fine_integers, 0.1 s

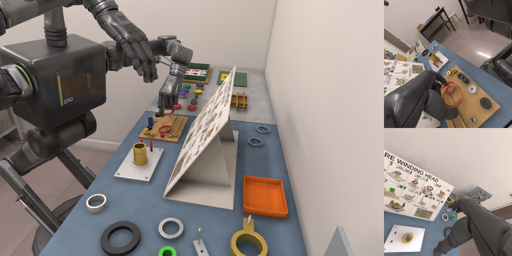R 430 -73 327, 0 0 -100, 100 0 0, 96, tips 15 -12 123, 21 106 124, 4 106 125, -13 107 122, -28 104 102. L 323 226 69, -1 0 -100, -14 99 0, 40, tips 15 -10 125, 15 -85 126, 6 -45 63, -10 -42 56, -22 -42 51. Base. Camera 857 -558 533, -41 77 -50, 87 49 3
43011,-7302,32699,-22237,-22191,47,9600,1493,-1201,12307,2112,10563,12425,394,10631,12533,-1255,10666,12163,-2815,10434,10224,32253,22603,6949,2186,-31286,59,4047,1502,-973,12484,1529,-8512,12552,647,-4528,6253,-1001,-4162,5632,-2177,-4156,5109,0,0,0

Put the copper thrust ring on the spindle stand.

43023,-7316,32691,-22235,-22190,57,9600,1492,-1200,12307,2112,10562,12425,393,10631,12533,-1256,10666,12164,-2816,10434,10224,32867,20543,9906,3132,-31200,80,2549,1540,-1857,12456,1505,-7709,12542,648,-4450,6295,-1003,-4356,5539,-2139,-4163,5089,9,-8,0
